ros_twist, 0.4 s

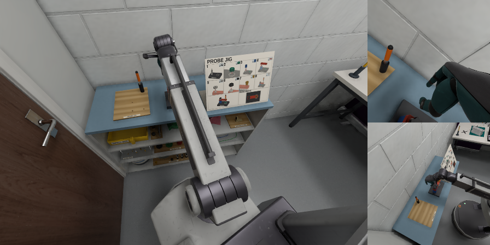R 715 -123 195, 1 0 -100, 94 -34 1, 13, tips 15 25 121, 15 70 123, 6 36 87, -8 31 78, -18 32 70. Camera 18 134 690, 51 -29 -81, -49 -87 0

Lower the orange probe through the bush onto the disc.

twist: {linear: {x: 0.161, y: 0.174, z: 0.026}, angular: {x: -0.01, y: 0.03, z: 0.00}}
gripper: {position: 0.014}
thumb: {thumb_x: 0.000, thumb_y: 0.000, thumb_z: 0.000}
index: {index_x: 0.000, index_y: 0.000, index_z: 0.000}
middle: {middle_x: 0.000, middle_y: 0.000, middle_z: 0.000}
ring: {ring_x: 0.000, ring_y: 0.000, ring_z: 0.000}
little: {little_x: 0.000, little_y: 0.000, little_z: 0.000}
